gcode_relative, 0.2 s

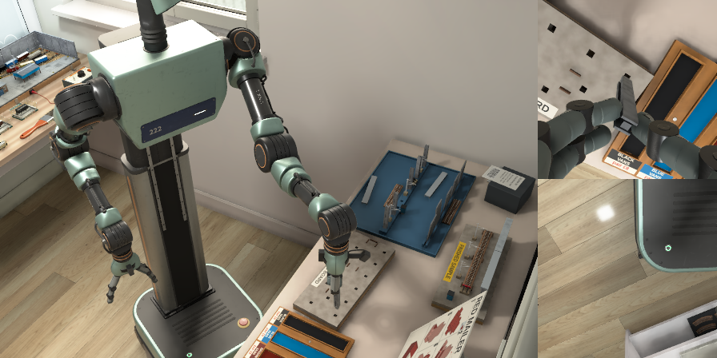R 100 -241 670, 0 0 -100, -1 100 0, 126, tips 0 -75 146, 12 74 147, -12 74 147. L 642 126 926, -1 1 -100, 76 -65 -1, 9, tips 0 10 145, 12 -12 144, -12 -19 146. Base. Camera 1404 -560 2139, -64 42 -64, 58 82 -4

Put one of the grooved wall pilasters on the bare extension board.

T2 G91 G1 X-0.6 Y0.1 Z-5.6 A0.0 B0.0 C0.0 S0.0
